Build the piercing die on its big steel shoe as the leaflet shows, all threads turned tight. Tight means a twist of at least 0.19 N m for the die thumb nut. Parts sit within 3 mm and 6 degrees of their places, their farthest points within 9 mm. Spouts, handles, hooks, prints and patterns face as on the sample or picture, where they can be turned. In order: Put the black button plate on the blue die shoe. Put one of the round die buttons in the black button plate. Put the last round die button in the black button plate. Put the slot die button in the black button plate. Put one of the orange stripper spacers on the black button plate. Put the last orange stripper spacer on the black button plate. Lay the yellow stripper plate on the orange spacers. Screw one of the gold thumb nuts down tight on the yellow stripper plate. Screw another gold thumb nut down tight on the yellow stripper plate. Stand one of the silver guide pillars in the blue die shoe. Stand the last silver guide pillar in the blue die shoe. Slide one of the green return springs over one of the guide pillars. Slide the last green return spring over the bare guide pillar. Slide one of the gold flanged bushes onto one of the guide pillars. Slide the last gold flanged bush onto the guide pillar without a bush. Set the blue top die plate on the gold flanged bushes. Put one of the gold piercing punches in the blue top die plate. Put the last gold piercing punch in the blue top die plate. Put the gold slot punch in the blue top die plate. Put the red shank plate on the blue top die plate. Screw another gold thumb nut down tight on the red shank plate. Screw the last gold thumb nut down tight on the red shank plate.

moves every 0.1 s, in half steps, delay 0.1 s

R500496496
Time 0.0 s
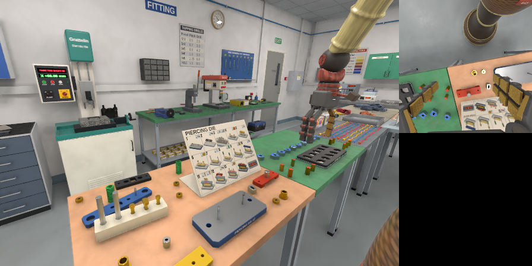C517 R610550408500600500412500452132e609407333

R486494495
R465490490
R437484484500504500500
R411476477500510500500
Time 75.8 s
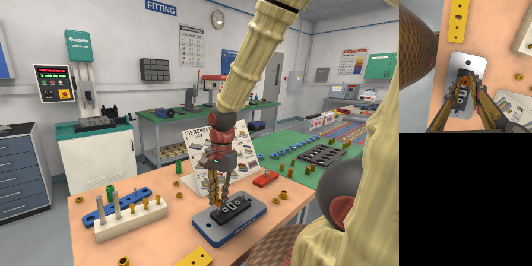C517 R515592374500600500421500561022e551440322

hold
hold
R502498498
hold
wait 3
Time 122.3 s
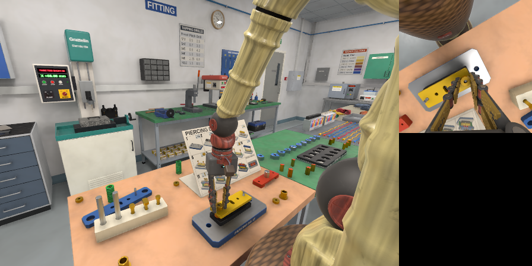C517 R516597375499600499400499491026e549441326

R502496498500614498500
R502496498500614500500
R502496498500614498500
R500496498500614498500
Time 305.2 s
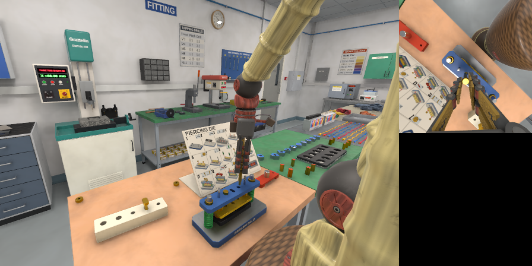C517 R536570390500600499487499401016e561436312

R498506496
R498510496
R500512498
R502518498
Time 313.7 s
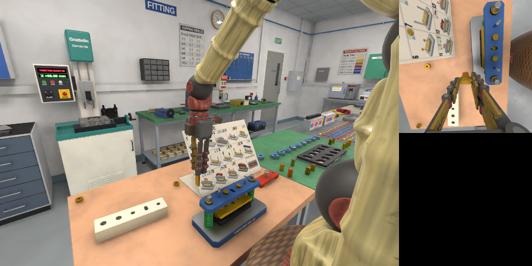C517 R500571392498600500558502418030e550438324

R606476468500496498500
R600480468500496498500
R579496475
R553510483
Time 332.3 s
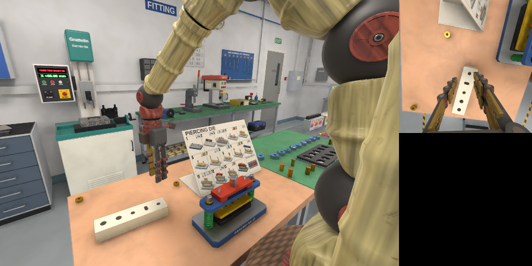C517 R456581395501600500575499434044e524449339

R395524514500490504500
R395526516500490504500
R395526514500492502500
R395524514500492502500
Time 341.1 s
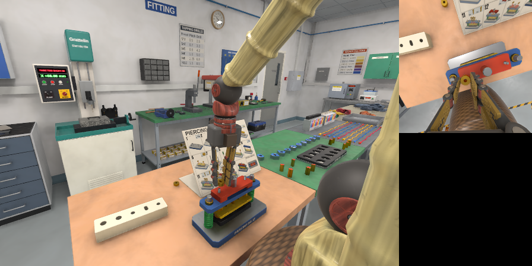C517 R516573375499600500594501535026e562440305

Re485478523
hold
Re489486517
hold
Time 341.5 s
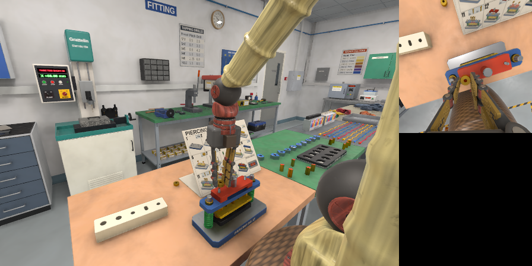C517 R516574375499600500594501535026e561438307

hold
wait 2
R502498500
R500498500
R500498500
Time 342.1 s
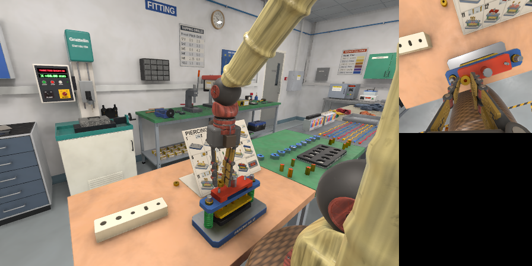C517 R516574375499600500594501535026e561438308

hold
hold
hold
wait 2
R502502496
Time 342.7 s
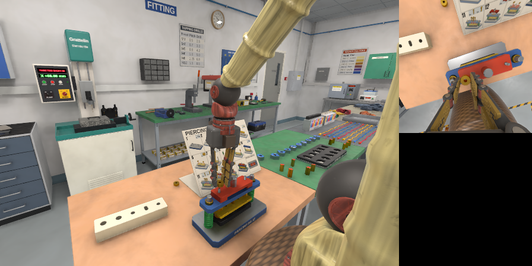C517 R516574375499600500594501535026e561438308

R502506494
R502510496
R502510498
R502510500
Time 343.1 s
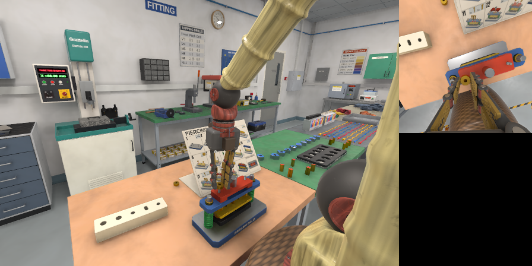C517 R516576374499600500594501535026e560438308

R502508500
R504506498
R504502498
hold
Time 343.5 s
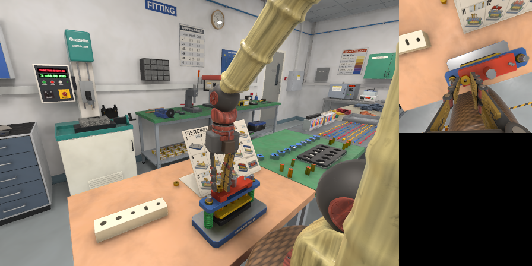C517 R516578374499600500594501535026e559438310

hold
R502500498500528500500
R502500498500558500500
R502500498500586500500
R502500498500604500500
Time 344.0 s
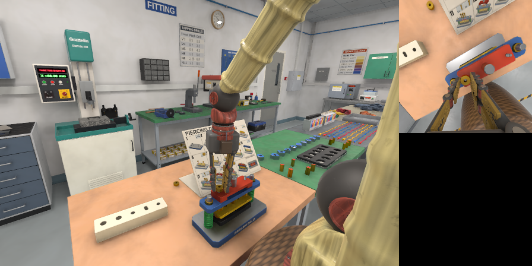C517 R515578374499600501600501509026e559438310

R502500498498614500500
R504500500498616500500
R504500498500614500500
R504500498500614500500
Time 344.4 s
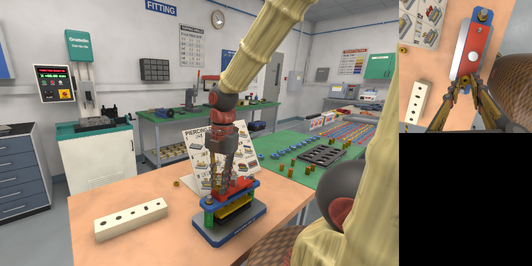C517 R515578374500600501575501434026e559438310

R504500498498616500500
R504500500498616500500
R504500500500616500500
R504500498500614500500
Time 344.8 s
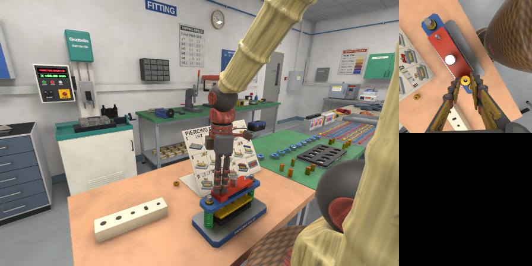C517 R515578375500600500502500400026e559438311

R504500498500614500500
R504500498500616500500
R504500498500616500500
R504500498500614500500
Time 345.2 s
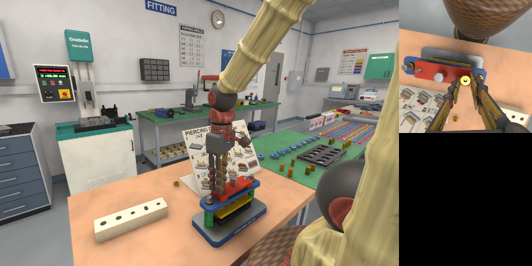C517 R515578375500600500428500431026e558438311

R504500498500614500500
R504500498500616500500
R504500496500616500500
R504500496500616500500
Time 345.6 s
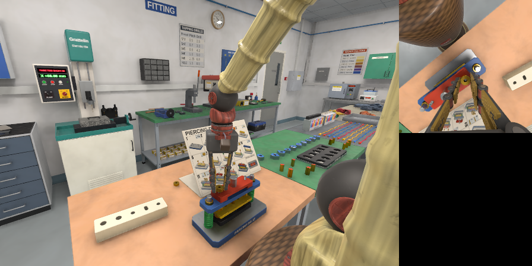C517 R515578375500600500400500507026e558438312

R504500496500614500500
R502500496500614500500
R502500496500616500500
R502500496500616500500
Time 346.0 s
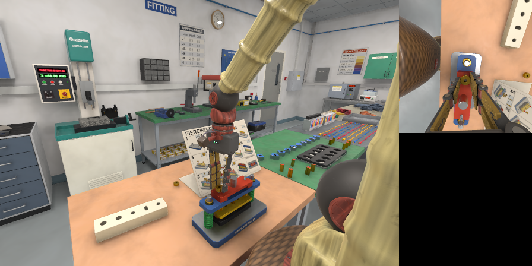C517 R516578375500600499437500578026e558438311

R502500496500616500500
R502500496500616500500
R502500498500614500500
R500500498500612500500
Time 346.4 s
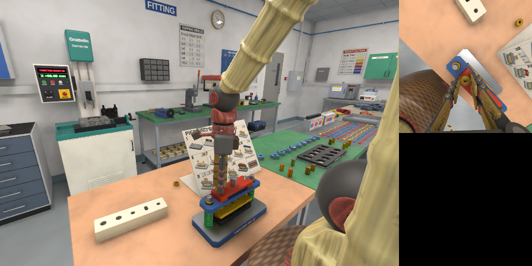C517 R516578375499600500516500599026e558438311

R500500498500596500500
R502500498500576500510
R502500498500544500508
hold
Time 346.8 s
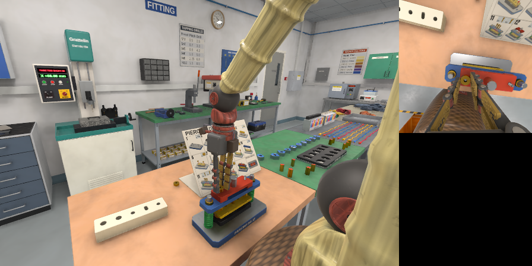C517 R516578374499600500571500570026e559438311

R502500500
hold
hold
hold
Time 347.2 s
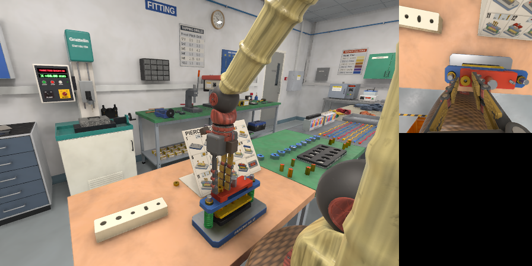C517 R516579374500600500573500569034e558438311

hold
R502498500500472500500
R502498500500442500500
R502498500500414502500
R504496500500398502500
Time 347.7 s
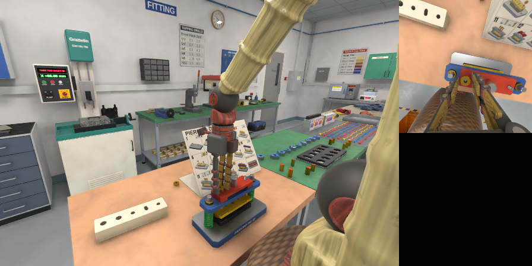C517 R516579375500600500558500582034e558438311

R504496500500388500500
R504496500500386500500
R502498500500386500500
R502498500500386500500
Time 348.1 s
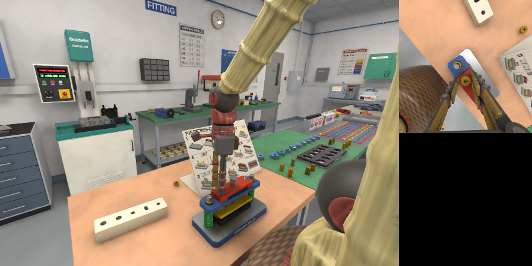C517 R516579375500600500484500599034e558438311

R502498500500384500500
R502498500500384500500
R502498500500386500500
R502496500500386500500
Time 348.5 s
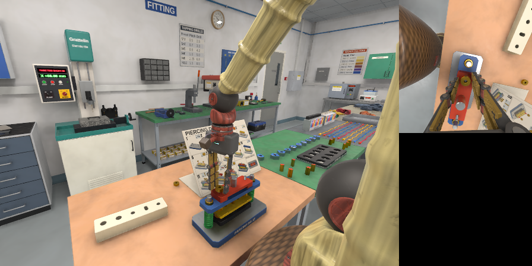C517 R516579375500600500416500554034e558438312

R502496500500386500500
R502498498500386500500
R502498498500386500500
R502498498500386500500
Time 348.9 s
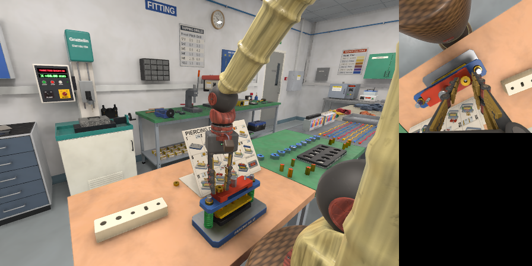C517 R515579375500600500403500475034e558438312

R502498498500386500500
R502498498500386500500
R502496498500386500500
R502496498500384500500
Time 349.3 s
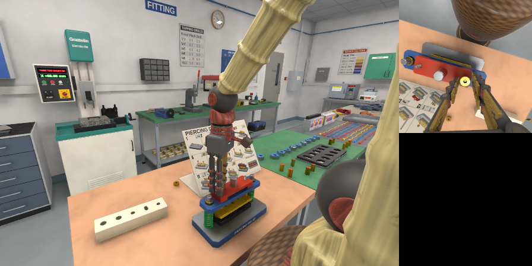C517 R515579375500600500453500412034e558438312

R502498498500384500500
R504498498500386500500
R504498498500386500500
R504496500500386500500
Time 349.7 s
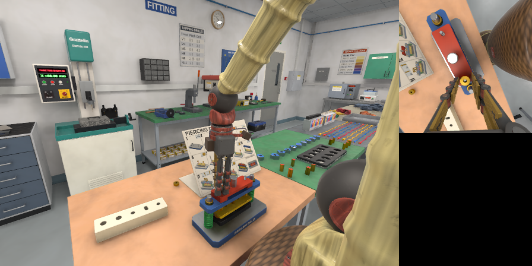C517 R515579374500600500534500406034e558437312

R504496500500386500500
R504498498500386500500
R504498498500386500500
R504498498500388500500
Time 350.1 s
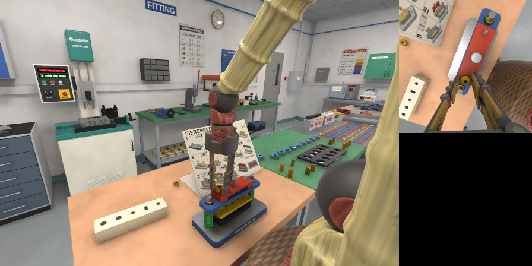C517 R515579374500600500592500462034e558437311

R504496500500404500500
R504498500500426500500
R504498500500458502500
hold
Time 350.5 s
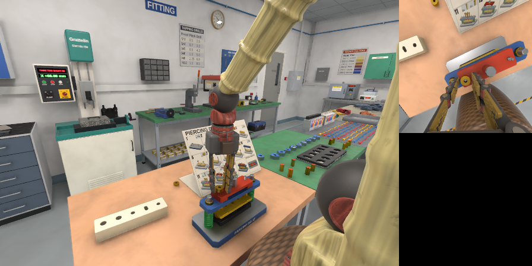C517 R516579374500600500595500530034e558437311

R502496498500498500500
R502496498500500500466
hold
hold
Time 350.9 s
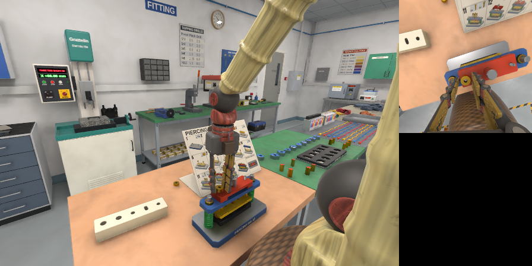C517 R516579374499600500593501536034e558437311

R504498500
hold
hold
hold
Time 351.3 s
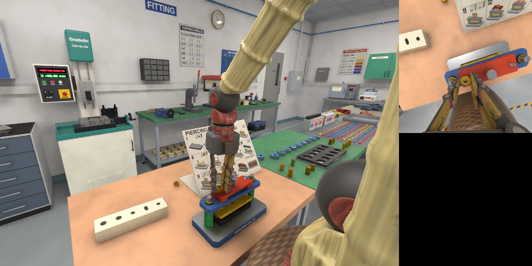C517 R516579374499600500593501536026e558437311

hold
hold
hold
R502498500500528500500
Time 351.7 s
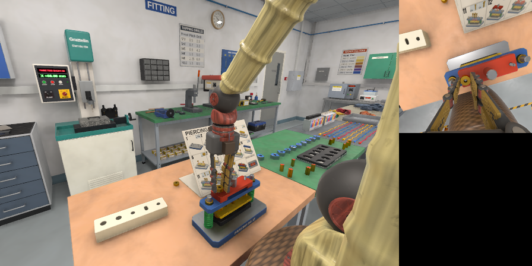C517 R516579374499600500593501536026e558437311

R502498500500558500500
R502498500500586500500
R502498500500604500500
R502498500500612500500
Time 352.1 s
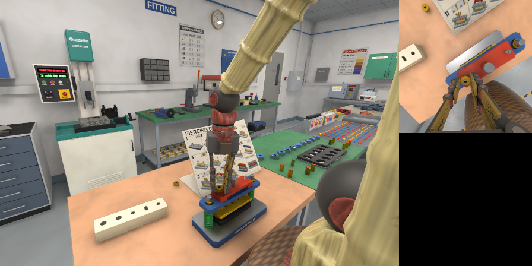C517 R515579374499600500600501500026e558437311

R502498500500614500500
R502498500498614500500
R504498500498614500500
R504498500500614500500
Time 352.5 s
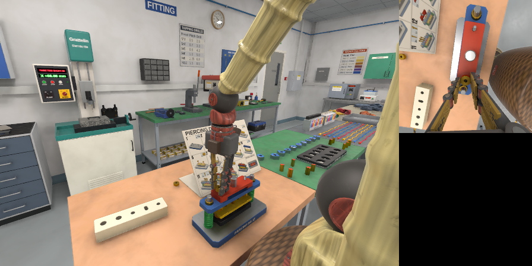C517 R515579374500600501568501427026e558437312

R504498500500616500500
R504498500498616500500
R504498498498614500500
R504498498500614500500
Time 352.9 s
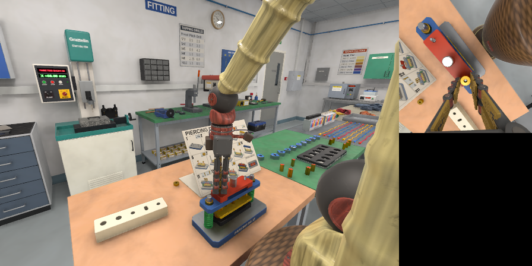C517 R515579375500600500492500400026e558437312

R504498498500614500500
R504498498498614500500
R504498498498614500500
R504498498500616500500
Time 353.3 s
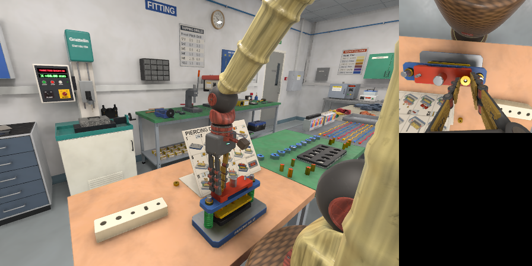C517 R515579375500600500421500439026e558437312

R504498498500616500500
R504498498500614502500
R502498498500614502500
R502498498500616500500
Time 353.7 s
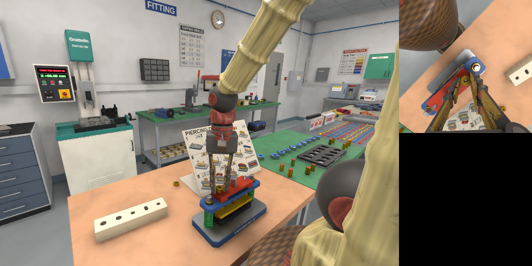C517 R516579375500600500401500517026e558437312

R502498498500616500500
R502498498500614502500
R502498498500614502500
R502498498500614500500
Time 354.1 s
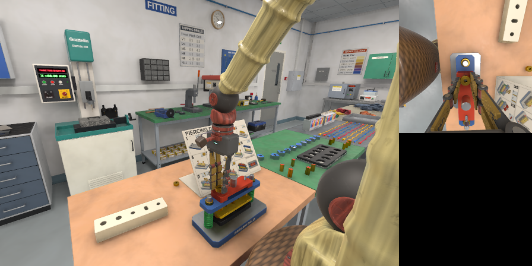C517 R516579375500600499446500584026e558437312

R502498498500616500500
R500498498500616500500
R500498498500612500500
R502498498500596500500
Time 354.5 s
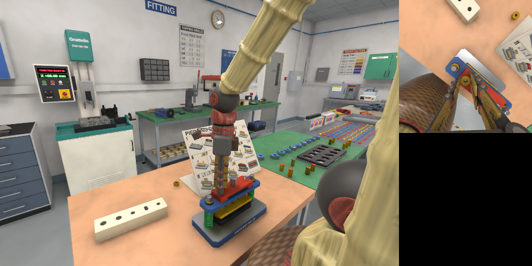C517 R516579374500600499527501596026e558437312

R502498498500574500510
R502498500500542500508
R502498500500516500500
hold
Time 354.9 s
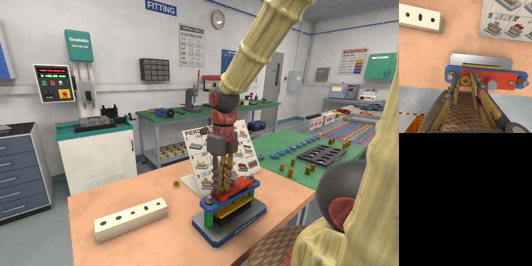C517 R516579374499600500572501569026e558437312

hold
hold
Re504504494
hold
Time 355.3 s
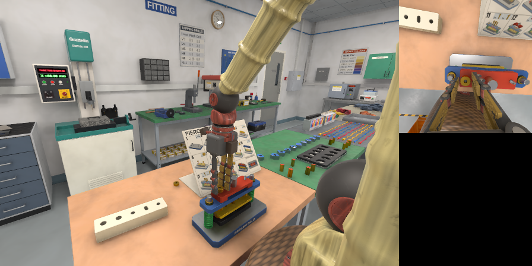C517 R516579375499600500573501568034e558437312

hold
hold
hold
R502496500500472500500
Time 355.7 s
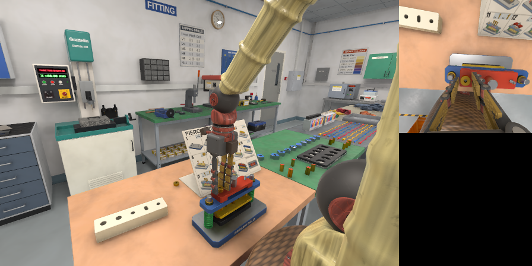C517 R516579374499600500573501568034e558437312

R502496500500442500500
R504498500500414502500
R504498500500396502500
R504496500500388500500
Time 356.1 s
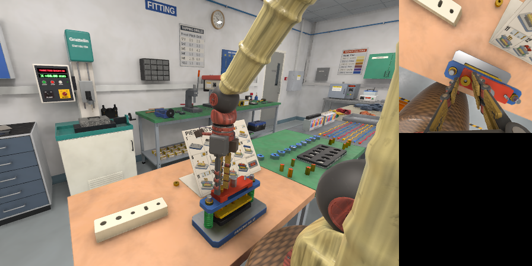C517 R516579375499600499535501594034e558437312

R502496500500386500500
R502498500500386500500
R502498502500386502500
R502496502500384502500
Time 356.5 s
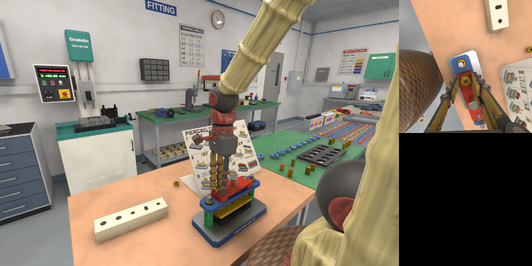C517 R516579375500600499455501589034e558437312

R502496500500384500500
R502498500500386500500
R500498500500386500500
R500498500500386502500
